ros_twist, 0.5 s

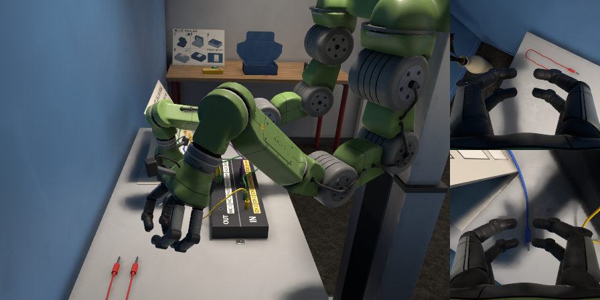R 550 -140 52, -9 -11 -99, -78 63 0, 21, tips 19 -19 130, 18 19 130, -18 18 131, -18 -18 130. L 527 402 259, 45 20 -87, 41 -91 0, 23, tips 18 20 130, 18 -20 130, -18 -20 131, -18 20 131. Base. Camera 452 921 678, -6 -90 -43, -100 5 3

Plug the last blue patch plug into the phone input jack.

right_twist: {linear: {x: 0.001, y: -0.001, z: 0.014}, angular: {x: 0.00, y: 0.00, z: 0.00}}
right_gripper: {position: 0.021}
right_thumb: {thumb_x: 0.000, thumb_y: 0.000, thumb_z: 0.000}
right_index: {index_x: 0.000, index_y: 0.000, index_z: 0.000}
right_middle: {middle_x: 0.000, middle_y: 0.000, middle_z: 0.000}
right_ring: {ring_x: 0.000, ring_y: 0.000, ring_z: 0.000}
left_twist: {linear: {x: 0.000, y: 0.000, z: 0.000}, angular: {x: 0.00, y: 0.00, z: 0.00}}
left_gripper: {position: 0.024}
left_thumb: {thumb_x: 0.000, thumb_y: 0.000, thumb_z: 0.000}
left_index: {index_x: 0.000, index_y: 0.000, index_z: 0.000}
left_middle: {middle_x: 0.000, middle_y: 0.000, middle_z: 0.000}
left_ring: {ring_x: 0.000, ring_y: 0.000, ring_z: 0.000}
cmd_vel: {linear: {x: 0.000, y: 0.000}, angular: {z: 0.000}}
